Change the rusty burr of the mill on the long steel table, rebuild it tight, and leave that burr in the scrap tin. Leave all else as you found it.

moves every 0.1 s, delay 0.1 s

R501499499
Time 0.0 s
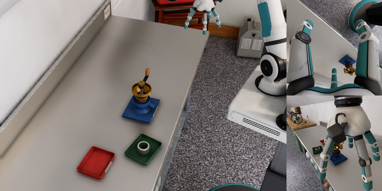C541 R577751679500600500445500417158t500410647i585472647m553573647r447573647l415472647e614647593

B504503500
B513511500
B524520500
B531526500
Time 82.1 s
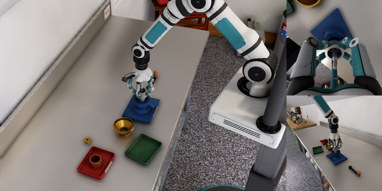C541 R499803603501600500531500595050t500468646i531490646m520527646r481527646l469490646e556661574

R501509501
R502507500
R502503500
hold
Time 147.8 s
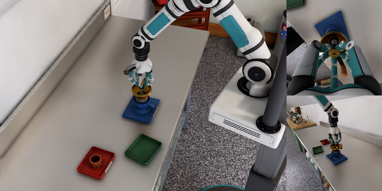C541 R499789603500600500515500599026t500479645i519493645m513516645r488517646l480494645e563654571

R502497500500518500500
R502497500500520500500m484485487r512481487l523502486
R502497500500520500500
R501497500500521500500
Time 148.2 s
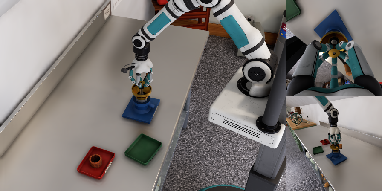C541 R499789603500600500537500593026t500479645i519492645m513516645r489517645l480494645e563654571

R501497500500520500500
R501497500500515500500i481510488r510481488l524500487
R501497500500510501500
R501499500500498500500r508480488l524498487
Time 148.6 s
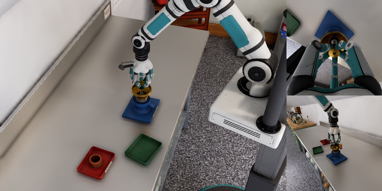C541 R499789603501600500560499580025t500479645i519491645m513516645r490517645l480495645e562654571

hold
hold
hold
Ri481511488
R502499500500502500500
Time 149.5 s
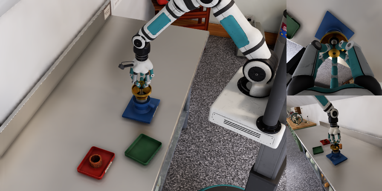C541 R499789603500600500564500577025t500479645i519492645m513516645r489517645l480494645e563654571

R501498500500514500500i482512487r507480488
R501499500500509500500
R501498500500507500500
R501499500500500500500i482514487r506480488l524496487
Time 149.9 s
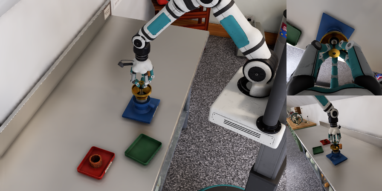C541 R499789603500600500576500565025t500479645i519492645m513516645r490517645l480494645e563654571

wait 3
Rr505479488l524495486
Rt500515491i482512488m486486489r507481489l523497487
Rt500507496i491506495m493493495r503490495l511500495
Rt500499500i500501500m499500500r501500500l500500501
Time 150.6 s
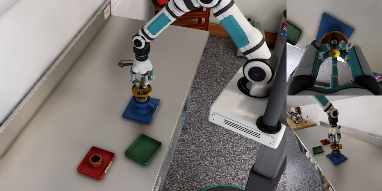C541 R499789603500600500575500567025t500479645i519492645m512517645r489517645l480494645e562654571

Ri501500500m500501500r499500500l500499500
Rr499500500l500499500
Rt500499499i501501499m500501499l500498499
Rt500499500i501500500r499500500l499498500
R502494500t500494500i506499500m503505499r496504499l495496499
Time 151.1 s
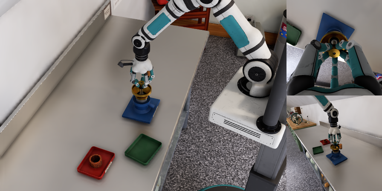C541 R499789603500600500575500566030t500477645i521491645m514518646r489519646l478495646e562654571

R502485500t500491501i510498501m506509501r491509500l490495500
R505472499t500488501i513497501m507510501r490511500l488495500
R510460496t500488501i513497501m508510501r491510501l488496501
R516452493t500488501i513497501m507510501r493509501l489497501
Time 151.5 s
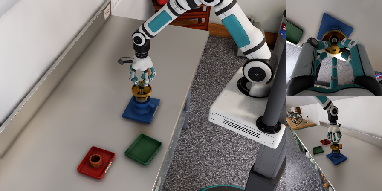C541 R499784603500600500575500566049t500468646i530489646m519526646r481526646l470490646e566651569

R522451490t500488500i512497500m507510500r493509500l489497500
R523458490t500490500i511497500m507509500r494509500l489497500
R520469491i506498500
R513482494499500500500t500497500i503499500
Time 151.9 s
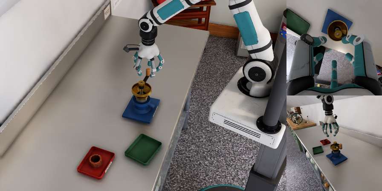C541 R507764599500600501575500566077t500453647i545486646m527537646r473537646l456486646e580640562

R506492498
Rr499501500
hold
hold
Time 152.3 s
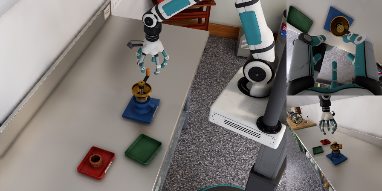C541 R510759598500600500575500566084t500450647i547485646m530540646r471540646l452485646e584638560

hold
hold
hold
hold
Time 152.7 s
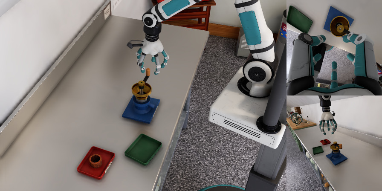C541 R510759598500600500575500566085t500450647i547485646m530540646r471541646l452485646e584638560

hold
hold
hold
hold
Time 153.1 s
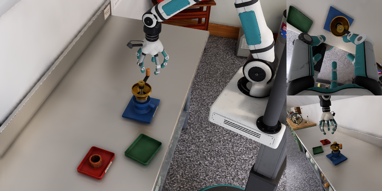C541 R510759598500600500575500566085t500450647i547485646m530540646r471541646l452485646e584638560

done
